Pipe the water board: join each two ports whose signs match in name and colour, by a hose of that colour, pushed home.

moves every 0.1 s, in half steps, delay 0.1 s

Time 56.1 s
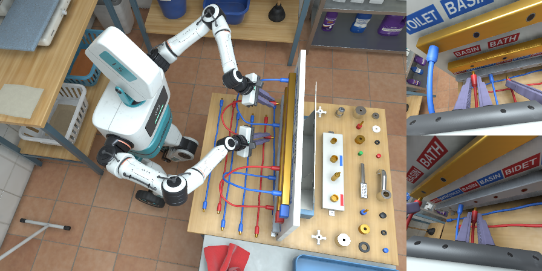C564 R543826403571559538488564424015e450757324 L547798431565576503483518403016e487740502

R520498495 L520500497
R520498497 L520500495
R520498495502502500500 L520500495
R517498494 L518498498498500498500
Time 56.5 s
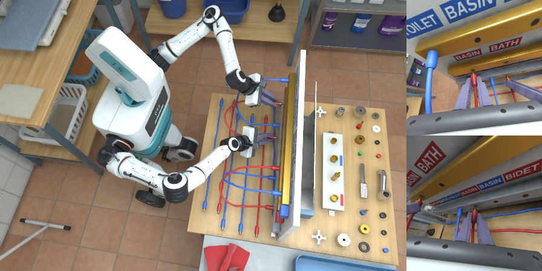C564 R547825402571559538487564424015e451756326 L551798430566575503484518403016e488740500

R515500494500502500500 L516498498
R517498494 L518498500499500496500
R515498492 L516498500
hold
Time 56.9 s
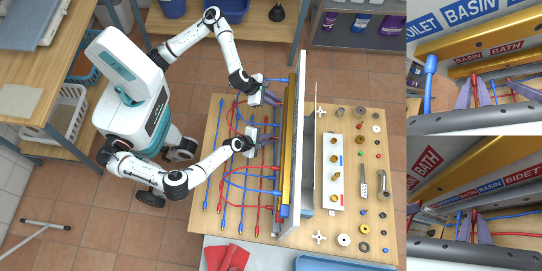C564 R549825401571559538487564425015e452755328 L553798430566575502484517403016e488741500

hold
L520498499509500493500
L526498499521500489500
L532496498526500486500
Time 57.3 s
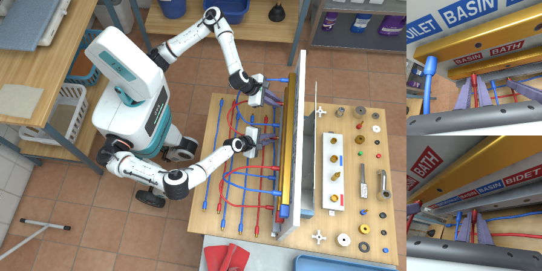C564 R549825401571559538487564425015e452755328 L554798430566575504483520404016e488740498

R511498492497502496500 L538496497526502484500
R517498490488504498500e505480524 L538496499511502489500
R524496487478504501500e508458547 L536496499489502491500
R532496484470506500500e510470549 L538496501473502493500
